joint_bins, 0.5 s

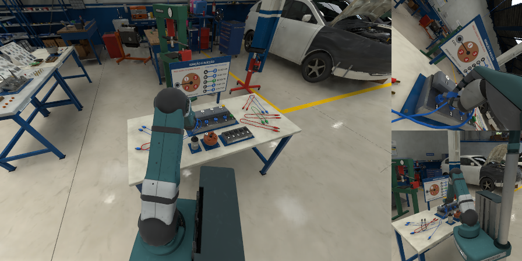R joints 93 40 107 -28 -12, 33 -656 972, -14 -41 -90, 11 -91 39, 4, tips 15 33 124, 16 60 124, 6 45 63. Torso joints 673. Base. Head -85 45. Camera -53 92 1628, 6 -71 -71, -100 -9 0

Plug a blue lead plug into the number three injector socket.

128 128 128 128 128 0 127 122 131 127 134 131 128 128 127 128 129 128 128 128 128
